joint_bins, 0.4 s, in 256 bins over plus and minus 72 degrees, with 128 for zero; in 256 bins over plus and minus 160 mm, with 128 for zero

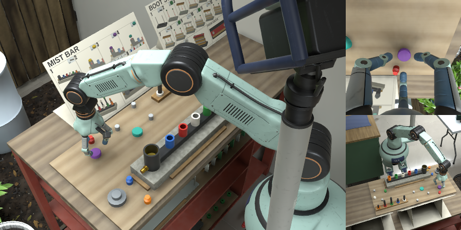R joints -24 50 66 -4 58 -35, 569 255 70, 0 -1 -100, 50 87 -1, 55, tips 0 -36 147, 30 18 146, -31 18 146. Torso joints 291. Base. Camera -176 682 1082, 46 -51 -73, -74 -67 0

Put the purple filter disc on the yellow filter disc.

128 134 128 128 123 128 88 128 131 128 125 126 128 131 126 128 128 128 128 128
